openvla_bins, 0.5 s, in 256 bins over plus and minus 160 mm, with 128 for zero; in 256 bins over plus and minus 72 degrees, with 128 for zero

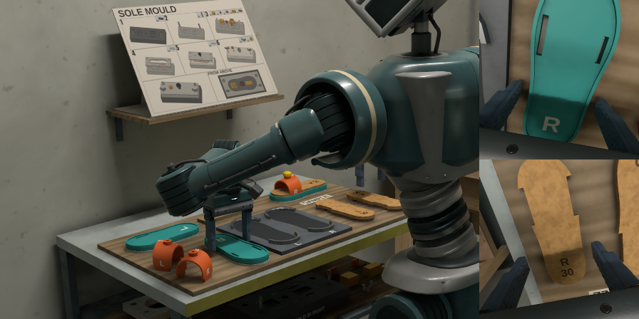R 357 53 2088, 4 97 24, -77 18 -61, 76. L -24 189 1790, 2 97 22, -80 15 -57, 88. Base. Camera 661, -4 -97 -25

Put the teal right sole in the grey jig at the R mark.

128 128 128 128 128 128 176 129 134 129 128 128 129 148 128 128 128
